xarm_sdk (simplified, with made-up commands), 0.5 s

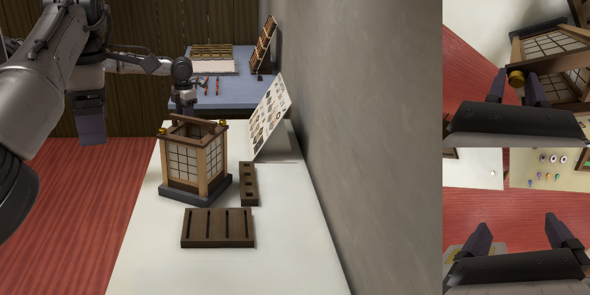R 319 -227 590, 0 0 -100, 9 -100 0, 94. L 504 581 266, -1 0 -100, 48 -88 0, 35. Base. Camera 435 -863 854, 12 88 -45, 99 -15 -2
right.set_servo_cartesian([319.3, -227.1, 589.7, 179.9, 0.1, 5.4])
right.set_gripper_position(850)
left.set_servo_cartesian([503.9, 580.9, 266.1, -179.9, 0.4, 28.7])
left.set_gripper_position(320)
base.move(0.0, 0.0, 0.0)

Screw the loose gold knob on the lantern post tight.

right.set_servo_cartesian([319.3, -227.0, 589.8, 179.9, 0.1, 5.4])
left.set_servo_cartesian([505.8, 581.4, 267.9, -179.9, 0.4, 57.8])
